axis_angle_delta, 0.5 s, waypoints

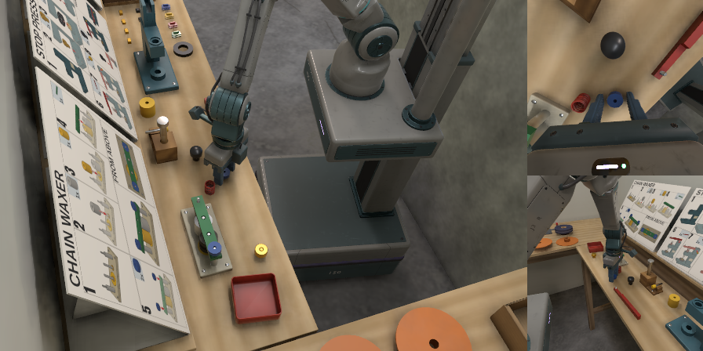R 442 281 12, 0 0 -100, -62 -78 0, 41. Camera 552 1019 996, -16 -58 -79, -99 13 10

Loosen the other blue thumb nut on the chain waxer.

position: 0.1 0.5 3.5; rotation: 0.00 -0.02 -1.00 13.9
